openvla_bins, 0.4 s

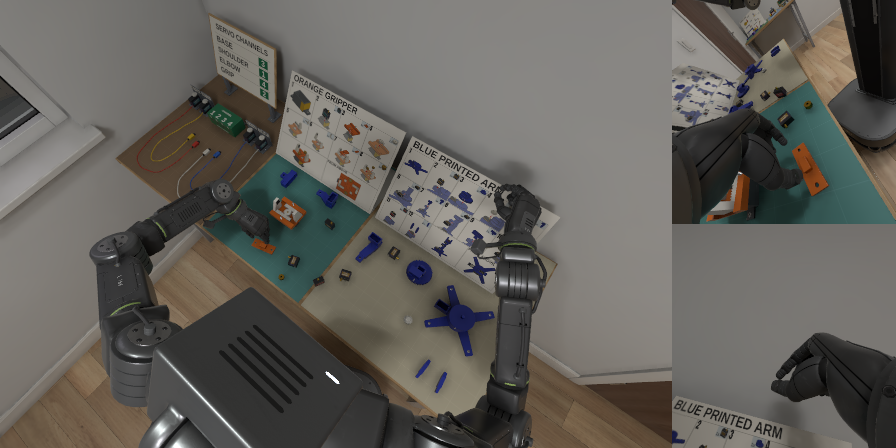R 349 -67 748, -10 -52 85, 52 -75 -40, 0, tips 13 31 104, 13 47 105, 5 37 62, -8 33 55, -18 33 50. L -235 45 1082, 2 48 88, -91 -36 21, 24, tips 13 -14 104, 13 -64 105, 5 -37 62, -8 -34 56, -17 -33 50. Base. Camera 1049, -4 -43 -90

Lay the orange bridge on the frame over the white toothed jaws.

128 128 128 128 128 128 0 128 128 128 128 128 128 128 128 128 128 128 128 128 128 128 128 129 129 128 128 128 75 128 128 128 128 128 128 128 128 128 128 128 128 128 128 128 128 128 128
